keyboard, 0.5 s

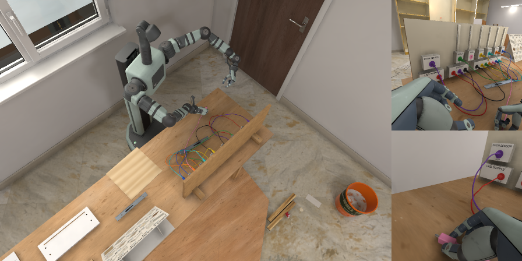R 159 1880 1219, 28 74 60, 91 -1 -42, 2, tips 14 30 105, 13 53 106, 5 37 62, -8 34 55. L 295 1693 1318, -67 61 -41, -52 0 85, 15, tips 13 -20 104, 13 -59 105, 6 -37 62, -8 -34 55. Base. Camera 1892, 4 88 48, 100 -5 0

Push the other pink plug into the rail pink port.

R> d2 r71 s17 i8 e9 j1 x2 thumb 2 8 -3 index 1 -6 -3 middle 1 -1 -3 ring 0 0 -3 L> x1
